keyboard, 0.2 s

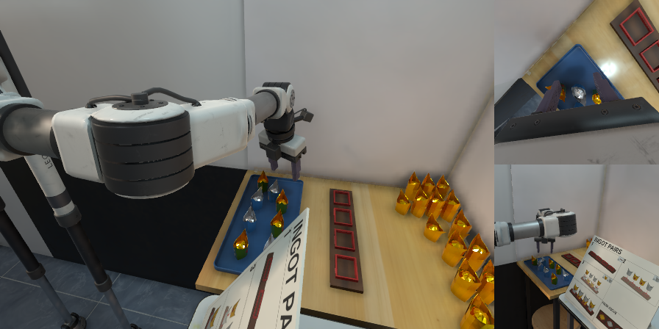R 93 403 618, 15 96 21, 73 3 -68, 61. Base. Camera 1233, -1 53 85, 100 2 0

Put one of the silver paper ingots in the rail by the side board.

> a4 r3 s3 k1 e7 j2
